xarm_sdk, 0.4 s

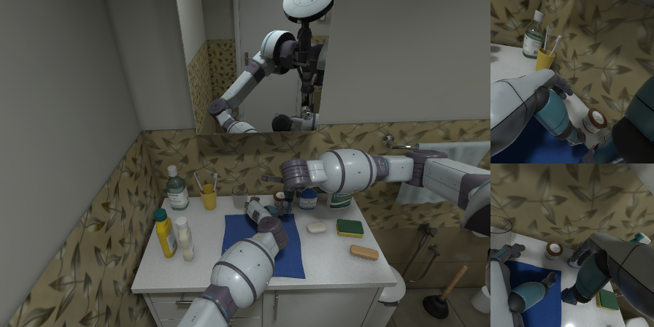R 585 -335 136, 1 -2 -100, 40 -92 3, 74, tips 21 11 153, 30 105 155, 6 106 155. L 673 -298 79, 20 -83 -52, -97 -24 1, 97, tips 21 1 153, 30 -116 155, 5 -116 154. Camera 170 313 831, 59 -58 -56, -71 -70 -3
right.set_servo_cartesian([585.5, -334.7, 136.2, 178.4, -0.2, 23.7])
right.set_gripper_position(531)
right.move_thumb(21.2, 10.6, 153.2)
right.move_index(29.8, 104.9, 154.9)
right.move_middle(5.9, 105.7, 154.7)
left.set_servo_cartesian([672.5, -297.7, 78.6, 179.3, -58.7, -75.7])
left.set_gripper_position(692)
left.move_thumb(21.4, 0.8, 153.3)
left.move_index(29.7, -116.4, 155.0)
left.move_middle(5.5, -116.4, 154.3)

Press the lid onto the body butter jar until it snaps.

right.set_servo_cartesian([586.4, -335.6, 137.4, 178.4, -0.2, 23.7])
right.move_thumb(21.2, 10.1, 152.6)
right.move_index(30.0, 105.1, 155.3)
right.move_middle(5.9, 105.1, 155.0)
left.set_servo_cartesian([672.6, -298.0, 78.5, 179.3, -58.7, -75.8])
left.move_thumb(21.5, 0.8, 153.4)
left.move_index(29.7, -116.6, 154.9)
left.move_middle(5.5, -116.6, 154.3)
